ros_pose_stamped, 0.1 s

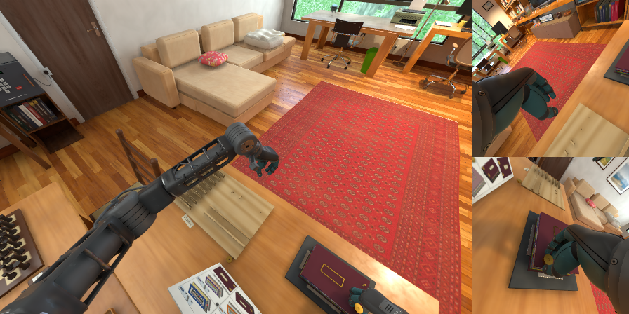R 389 -334 74, 1 -1 -100, 61 79 0, 23, tips 15 28 125, 24 65 125, 6 66 126, -10 43 56. L 646 73 280, -2 3 -100, -73 68 3, 20, tips 15 -29 125, 24 -64 126, 6 -65 125, -10 -41 66. Base. Camera 233 28 819, 62 24 -75, 36 -93 0
right_pose: {position: {x: 0.3891, y: -0.3341, z: 0.0739}, orientation: {x: 0.322, y: 0.947, z: -0.002, w: 0.004}}
right_gripper: {position: 0.0227}
right_thumb: {thumb_x: 0.0147, thumb_y: 0.0276, thumb_z: 0.1246}
right_index: {index_x: 0.0243, index_y: 0.0646, index_z: 0.1254}
right_middle: {middle_x: 0.0063, middle_y: 0.0659, middle_z: 0.1257}
right_ring: {ring_x: -0.0102, ring_y: 0.0431, ring_z: 0.0560}
left_pose: {position: {x: 0.6456, y: 0.0726, z: 0.2803}, orientation: {x: 0.397, y: -0.918, z: -0.016, w: 0.004}}
left_gripper: {position: 0.0204}
left_thumb: {thumb_x: 0.0146, thumb_y: -0.0291, thumb_z: 0.1247}
left_index: {index_x: 0.0236, index_y: -0.0644, index_z: 0.1256}
left_middle: {middle_x: 0.0062, middle_y: -0.0646, middle_z: 0.1253}
left_ring: {ring_x: -0.0099, ring_y: -0.0405, ring_z: 0.0658}
base: {forward: 0.0000, left: 0.0000, turn_left: 0.000}

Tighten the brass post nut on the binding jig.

right_pose: {position: {x: 0.3893, y: -0.3332, z: 0.0740}, orientation: {x: 0.213, y: 0.977, z: -0.002, w: 0.004}}
right_gripper: {position: 0.0338}
right_thumb: {thumb_x: 0.0148, thumb_y: 0.0226, thumb_z: 0.1247}
right_index: {index_x: 0.0244, index_y: 0.0705, index_z: 0.1255}
right_middle: {middle_x: 0.0063, middle_y: 0.0709, middle_z: 0.1258}
right_ring: {ring_x: -0.0102, ring_y: 0.0416, ring_z: 0.0611}
left_pose: {position: {x: 0.6457, y: 0.0725, z: 0.2803}, orientation: {x: 0.397, y: -0.918, z: -0.016, w: 0.004}}
left_thumb: {thumb_x: 0.0146, thumb_y: -0.0292, thumb_z: 0.1247}
left_ring: {ring_x: -0.0099, ring_y: -0.0405, ring_z: 0.0659}
